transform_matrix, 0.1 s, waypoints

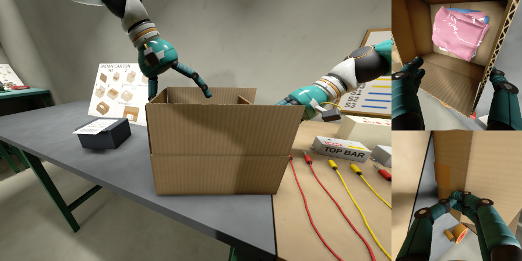R 547 -177 94, 6 71 -70, -15 70 70, 0, tips 0 -9 144, 12 -2 142, -12 -3 143. L 554 49 166, 6 -44 -90, -8 89 -44, 120, tips 0 67 147, 12 -70 147, -12 -70 147. Base. Head 2 25. Camera 200 3 258, 90 3 -43, 3 -100 0
right matrix: -0.986 -0.153 0.063 0.547 -0.063 0.698 0.713 -0.177 -0.153 0.699 -0.698 0.094; gripper: 0.000; thumb: 0.000 -0.009 0.144; index: 0.012 -0.002 0.142; middle: -0.012 -0.003 0.143
left matrix: -0.995 -0.080 0.065 0.554 -0.100 0.894 -0.438 0.049 -0.023 -0.442 -0.897 0.166; gripper: 0.120; thumb: 0.000 0.067 0.147; index: 0.012 -0.070 0.147; middle: -0.012 -0.070 0.147
base: 0.000 0.000 0.000
head: 0.029 0.444

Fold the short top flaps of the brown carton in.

right matrix: -0.987 -0.150 0.053 0.547 -0.066 0.688 0.722 -0.171 -0.144 0.710 -0.690 0.093; thumb: 0.000 -0.007 0.143; index: 0.012 0.006 0.146; middle: -0.012 0.005 0.146
left matrix: -0.995 -0.075 0.062 0.551 -0.096 0.875 -0.475 0.051 -0.019 -0.479 -0.878 0.167; gripper: 0.097; thumb: 0.000 0.044 0.150; index: 0.012 -0.070 0.146; middle: -0.012 -0.071 0.147
